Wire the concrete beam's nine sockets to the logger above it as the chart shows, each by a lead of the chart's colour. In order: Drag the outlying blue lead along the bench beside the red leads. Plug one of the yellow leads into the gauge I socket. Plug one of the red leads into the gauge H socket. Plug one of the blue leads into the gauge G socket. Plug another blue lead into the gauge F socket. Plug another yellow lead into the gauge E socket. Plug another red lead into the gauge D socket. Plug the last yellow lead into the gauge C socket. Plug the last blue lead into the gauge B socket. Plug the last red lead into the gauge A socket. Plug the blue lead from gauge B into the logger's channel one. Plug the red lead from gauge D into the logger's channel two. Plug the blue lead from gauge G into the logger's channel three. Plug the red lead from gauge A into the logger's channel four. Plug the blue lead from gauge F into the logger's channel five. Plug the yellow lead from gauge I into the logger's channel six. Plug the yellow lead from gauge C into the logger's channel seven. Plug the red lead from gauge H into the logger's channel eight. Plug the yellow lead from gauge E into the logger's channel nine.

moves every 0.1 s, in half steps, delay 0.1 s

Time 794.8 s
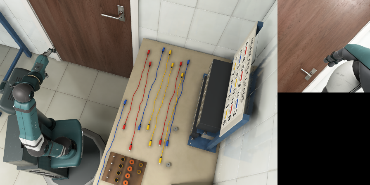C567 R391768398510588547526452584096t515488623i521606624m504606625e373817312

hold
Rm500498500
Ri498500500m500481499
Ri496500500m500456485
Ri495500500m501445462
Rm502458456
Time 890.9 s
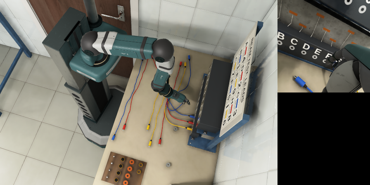C567 R558878395522596515584489447072t515488623i515605624m506544574e520743399

hold
R486504505502502499500t500512502i500484501
R477510508507506498500t500513501i500482497
R483520508514514495500t500513501i500484494
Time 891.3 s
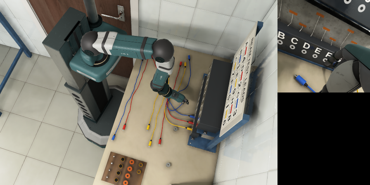C567 R556878395523596516583489446062t515493624i515596625m506544574e520743399

R497528503519520493500t500508500i501486483
R506530500523524490500i501489487
R507528498525526490500t500501497i501490491
R509526498523524490500t500504494i501491498
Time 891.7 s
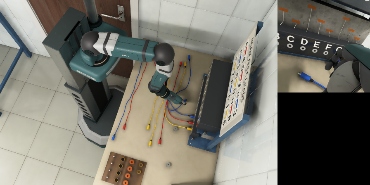C567 R556884396531592525573494432041t515504625i516577609m506544574e522750399

R509524498519520491500t501510486i501494499
R509522498516516494500t501511484i501494500
R507516498512510495500t500510487
R502508499505506497500t500509494
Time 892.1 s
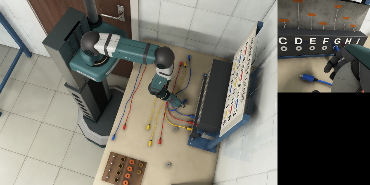C567 R558889397540586533563500422026t516515610i517568608m506544574e522757398

Rt501510498
R501500498t501504499
hold
R500500500t500502500
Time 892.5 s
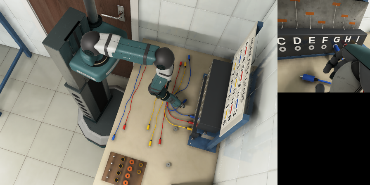C567 R559889396542585533562501421017t517524606i518567608m506544574e523758398

Rt500499500i500499499
Rt500502500i500497499m500500499
Rt500502500i500499500m500499500
Ri500498499m500500499
Ri500501500m500500501
hold
R502500501
R514506504500498500500
R526514505500496500500
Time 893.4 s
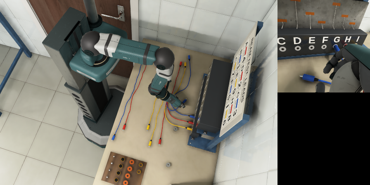C567 R559889396542585533562500421013t517527606i518566607m506543574e523758398

R535524507500496500500
R537532508500496500500
R528534505500496500500
R514534502t500505500i500495500
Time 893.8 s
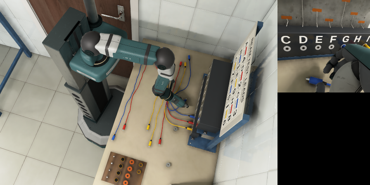C567 R566894398541585534564500423013t517527606i518566607m506543574e523763400

R504528499
R502520499t501504500
R500512500t501502500i501495500
Ri501495500
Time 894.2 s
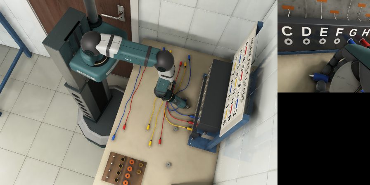C567 R567900398540585534564500424007t517531606i518562608m506543574e524769401

R498502499t500502500
Rt499500500i499500500
Rt500504497i501495497m500500499
Rt501511494i502489494m500500497
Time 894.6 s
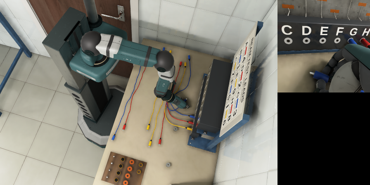C567 R568900398540585534564500424004t518532606i519559608m506543574e523769401

Rt502515492i503485491
Rt501510495i502490494m500500497
Rt501507498i501492497m500500497
Rt500506498i500494498m500500497
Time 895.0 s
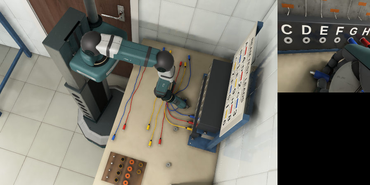C567 R567901398540585534564500424001t518534605i519557607m506543571e523770401

R498496499i500493497m500500497
R494484498t500507497i501492496m500500497
R489468495500502500500t501506497i502493496m500500497
R482450489505508504500m500500497
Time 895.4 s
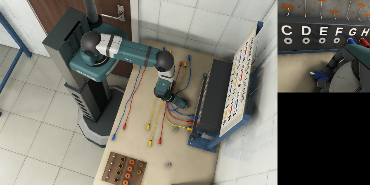C567 R567899398540585534564500423001t518534606i518557608m506543567e523768401

R478442484513514506500i501493496m500500497
R477444477520524510500t501507497i501492496m500501498
R479450470527532514500t501509496i501490495
R481458462531538517500t501511495i502489494m500501499
